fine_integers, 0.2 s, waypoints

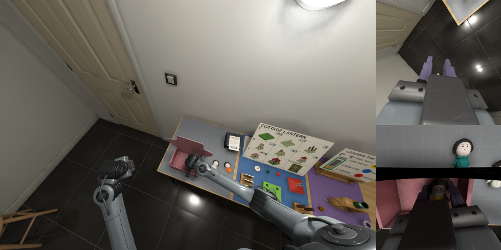R 451 -146 49, 27 -16 -95, -50 -86 0, 49. L 490 210 247, 31 -3 -95, -95 2 -31, 30. Base. Camera 224 -24 949, 49 -18 -85, -35 -94 0
45127,-14650,4897,29189,-7908,4656,4886,48961,21033,24654,-20330,20867,-3528,3021,0,0,0

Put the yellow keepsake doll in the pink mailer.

45432,-14977,1897,29237,-7914,4555,5986,48991,21032,24723,-20333,20870,-3528,3021,-21,24,-3
